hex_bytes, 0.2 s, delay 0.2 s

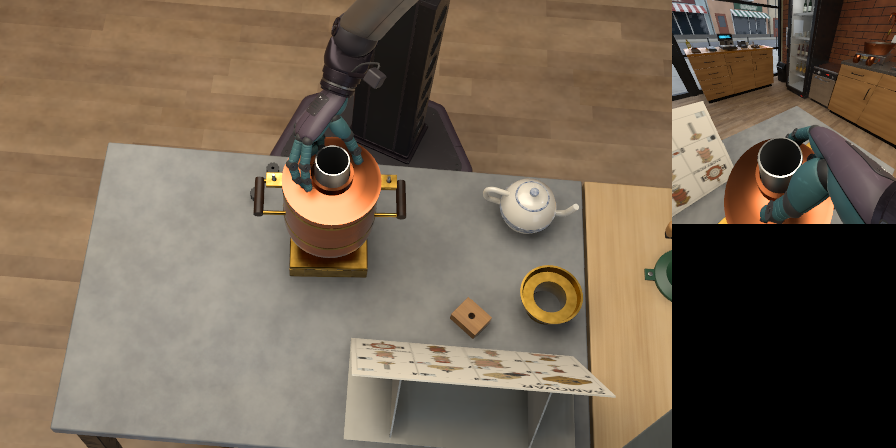R 38 1499 817, 27 83 -49, -87 -1 -50, 88, tips 15 -5 124, 24 98 125, 7 99 125, -10 40 66, -21 40 59. Base. Camera 2571, 3 90 43, 100 -3 0

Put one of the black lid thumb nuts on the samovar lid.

8498076E7800800800143800800800800800800800800800800800800800800800800800800
